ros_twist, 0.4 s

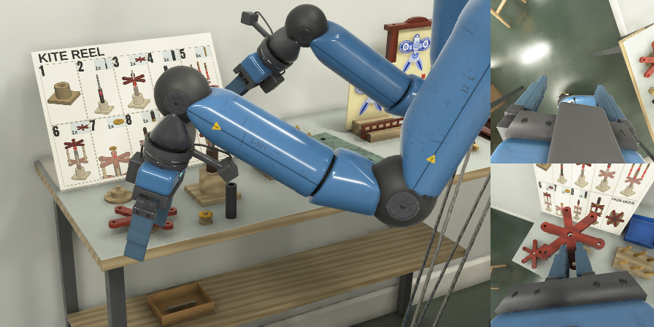R 469 -262 224, 63 -33 -71, -47 -88 0, 17. L 561 171 154, 26 -4 -97, -14 -99 0, 94. Base. Camera 382 1113 675, 4 -92 -40, -100 -5 1

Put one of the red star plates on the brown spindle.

right_twist: {linear: {x: 0.001, y: 0.000, z: -0.026}, angular: {x: 0.00, y: 0.00, z: -0.02}}
right_gripper: {position: 0.000}
left_twist: {linear: {x: 0.000, y: 0.000, z: 0.000}, angular: {x: 0.00, y: 0.00, z: 0.00}}
left_gripper: {position: 0.094}
cmd_vel: {linear: {x: 0.000, y: 0.000}, angular: {z: 0.000}}
